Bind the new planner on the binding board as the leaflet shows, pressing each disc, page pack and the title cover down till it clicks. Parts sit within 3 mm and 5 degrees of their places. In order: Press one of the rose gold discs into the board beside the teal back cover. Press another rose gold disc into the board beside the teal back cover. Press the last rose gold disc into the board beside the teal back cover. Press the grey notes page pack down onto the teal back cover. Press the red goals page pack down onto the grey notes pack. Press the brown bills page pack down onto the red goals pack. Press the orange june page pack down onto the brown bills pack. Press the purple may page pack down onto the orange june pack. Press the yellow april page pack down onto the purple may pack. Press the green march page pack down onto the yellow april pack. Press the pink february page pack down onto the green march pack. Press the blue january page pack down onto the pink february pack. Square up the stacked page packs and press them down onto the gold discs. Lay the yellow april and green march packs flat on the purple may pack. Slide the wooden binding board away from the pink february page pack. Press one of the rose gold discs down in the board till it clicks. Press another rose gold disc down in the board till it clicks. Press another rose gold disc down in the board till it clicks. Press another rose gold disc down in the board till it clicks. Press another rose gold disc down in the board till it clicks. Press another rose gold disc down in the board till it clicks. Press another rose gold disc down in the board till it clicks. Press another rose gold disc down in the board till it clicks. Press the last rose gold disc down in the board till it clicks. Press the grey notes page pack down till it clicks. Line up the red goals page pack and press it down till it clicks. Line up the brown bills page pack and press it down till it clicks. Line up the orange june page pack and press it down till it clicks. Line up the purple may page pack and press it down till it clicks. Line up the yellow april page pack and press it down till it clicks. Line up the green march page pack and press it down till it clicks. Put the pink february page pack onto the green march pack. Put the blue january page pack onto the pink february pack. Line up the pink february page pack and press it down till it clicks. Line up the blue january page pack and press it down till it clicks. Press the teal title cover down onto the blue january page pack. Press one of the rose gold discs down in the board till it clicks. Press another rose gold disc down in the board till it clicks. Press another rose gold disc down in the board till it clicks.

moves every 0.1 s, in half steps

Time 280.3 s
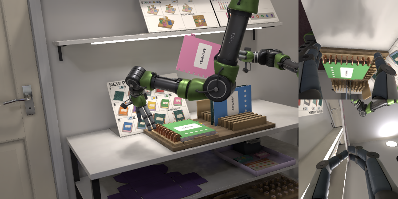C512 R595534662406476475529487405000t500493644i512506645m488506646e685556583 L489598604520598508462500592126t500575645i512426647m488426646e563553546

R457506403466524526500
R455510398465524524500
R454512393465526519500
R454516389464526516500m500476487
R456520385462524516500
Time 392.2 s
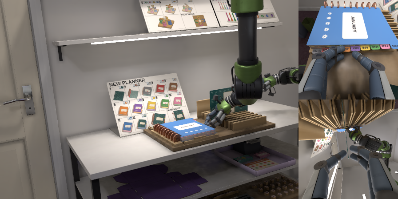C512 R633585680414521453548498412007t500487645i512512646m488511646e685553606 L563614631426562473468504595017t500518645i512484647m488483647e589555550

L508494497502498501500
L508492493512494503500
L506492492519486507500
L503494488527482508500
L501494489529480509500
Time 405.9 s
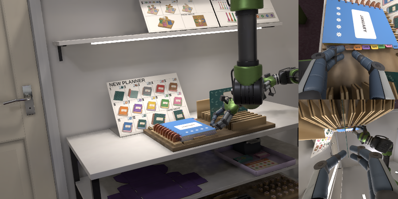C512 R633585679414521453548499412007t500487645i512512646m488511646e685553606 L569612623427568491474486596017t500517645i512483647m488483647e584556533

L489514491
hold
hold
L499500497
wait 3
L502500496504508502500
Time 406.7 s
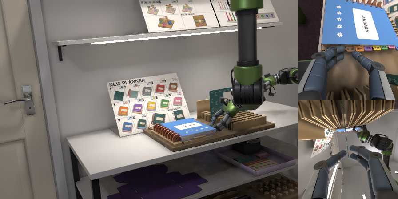C512 R633585680414521453548498412007t500487645i512512646m488511646e685553606 L568614622427568491475485596017t500517645i512484646m488483647e584556532

L503502495506514501500
L501504494506514501500
hold
L499504497502504501500
hold
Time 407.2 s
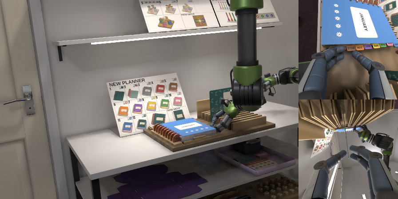C512 R633585679414521453548499412007t500487645i512512646m488511646e685553606 L568614622426567498482482597017t500517645i512484646m488483647e582556529

hold
hold
L499504497
L499506497
Li500499501
L498506499
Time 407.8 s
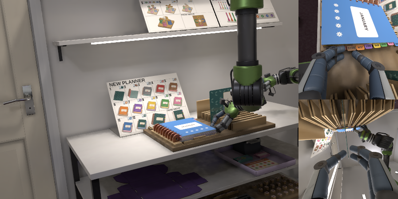C512 R633585679414521453548499412007t500487645i512512646m488511646e685553606 L568615621426567498482482597017t500517645i512485646m488483647e582556529

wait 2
L496506498i500497502
L497508497
L497508497
hold
Li500496502
L496508498
Li500495503
Li500494503
L496510498
L496512498
Li500493503
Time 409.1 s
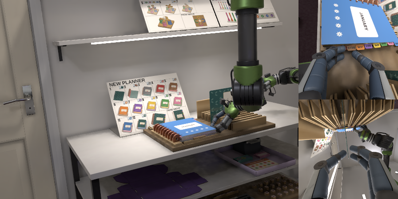C512 R633585679414521453548499412007t500487645i512512646m488511646e685553606 L568615622425566498482482597016t500517645i512485646m488483647e583556529

hold
L495512497
Li500492503
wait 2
L495514497i500491504
L495516497
L495518497
Li500490504
hold
Li500489504
hold
L495516497i500488504
L495512497
L496508498i500487505
L496504498
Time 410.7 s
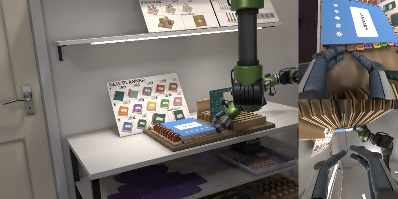C512 R633585679414521453548499412007t500487645i512512646m488511646e685553606 L568615622425566498482483597016t500517645i512485646m488483647e583556529

L499500497
L499496497i500487504
L501494498i500488503
L509488504
L516484509i500491502
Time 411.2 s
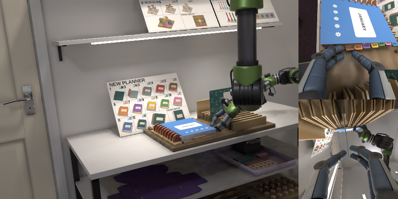C512 R633585680414521453548498412007t500487645i512512646m488511646e685553606 L569614622426567498482482597020t500517645i512478649m488483647e583556529

L516486509i500495501
L508490506i500506498
Li500509497
Li500509497
hold
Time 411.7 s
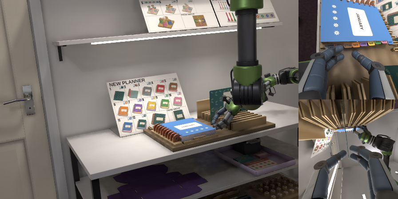C512 R633585680414521453548498412007t500487645i512512646m488511646e685553606 L571612624426567498482482597019t500517645i512481648m488483647e583556530

L499498497t500504500i500499499m500496500
L503488499t500513500i500489500m500488500
L505472498502500501500t500521500i500480500m500480500
L496442485511506505500t500525500i500475500m500475500
L480416471523510508500t500527500i500473500m500473500
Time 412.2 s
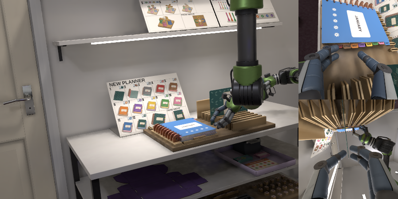C512 R633585680414521453548498412007t500487645i512512646m488511646e685553606 L571608624425567500483481597054t500537646i512465647m488465647e582556529

L459408466534512513500t500527499i500472499m500472499
L442416473539510516500t500527500i500477500m500477500
L426432488543508516500i500482500m500482500
L417446504544510514500t500512500i500487500m500487500
L404456517544514509500t500506499i500491499m500491499
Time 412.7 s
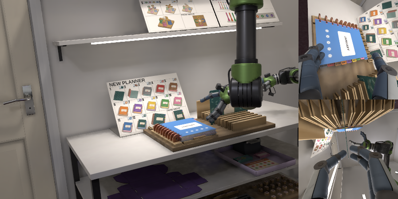C512 R633585679414521453548499412007t500487645i512512646m488511646e685553606 L559591620421556523492453588125t500572646i512430647m488431647e577552512

L393466526540518503500
L383480530534522494500
L375492528524526482500
L374500519515526472500
L379502510508524464500
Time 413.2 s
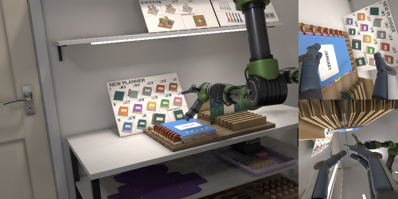C512 R633585679414521453548499412007t500487645i512512646m488511646e685553606 L534586627430554547501435576126t500575645i512426647m488426647e592551505

L386500498503520460500
L392496490500518458500
L400496478496518456500
L411500468491516456500
L422508460487514457500
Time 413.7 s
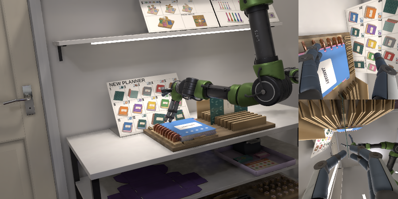C512 R633585680414521453548498412007t500487645i512512646m488511646e685553606 L512587626457572555491436577126t500575645i512426647m488426647e600554521

L432514457482510459500
L440520457477508459500
L449524457475504460500
L456528458474500461500
L460528457473498463500
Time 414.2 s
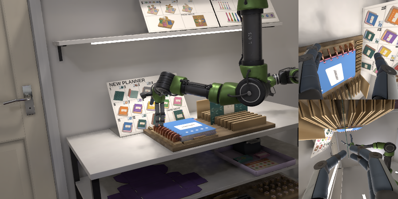C512 R633585680414521453548498412007t500487645i512512646m488511646e685553606 L500592617484588544479453586126t500575645i512426647m488426646e588556534

L464526459470496464500
L467524463470494464500
L468520463468494465500
L468518463467492467500
L468510463466492469500
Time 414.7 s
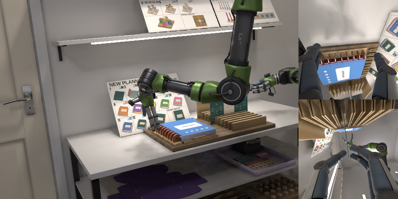C512 R633585679414521453548498412007t500487645i512512646m488511646e685553606 L493597608507597523466481592126t500575645i512426647m488426646e572555542

L469506466467492472500
L479500475476496480500
hold
hold
hold
